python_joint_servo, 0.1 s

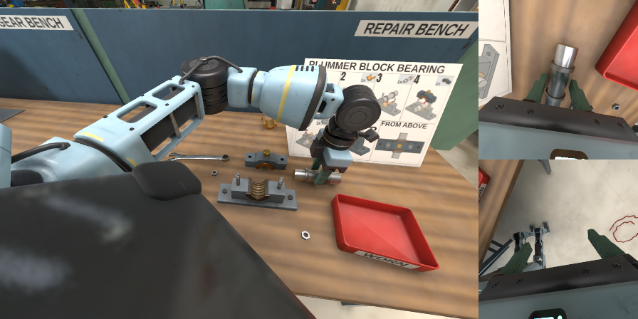R joints 45 115 18 124 129 -101 39, 309 -381 255, 0 0 -100, 0 -100 0, 110. L joints 125 26 -95 89 94 -87 13, 551 110 36, 0 0 -100, -77 -64 0, 45. Torso joints 363. Base. Head 46 47. Camera 185 58 404, 47 50 -73, 72 -69 0
right.servo_j([0.777, 2.011, 0.315, 2.162, 2.260, -1.762, 0.675])
right.gripper.move(0.110)
left.servo_j([2.181, 0.448, -1.658, 1.551, 1.644, -1.520, 0.219])
left.gripper.move(0.045)
torso.move(0.363)
base.move(0.000, 0.000, 0.000)
head.move(0.808, 0.815)

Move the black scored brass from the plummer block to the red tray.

right.servo_j([0.778, 2.011, 0.315, 2.162, 2.260, -1.762, 0.675])
left.servo_j([2.180, 0.447, -1.659, 1.548, 1.644, -1.520, 0.218])
left.gripper.move(0.050)
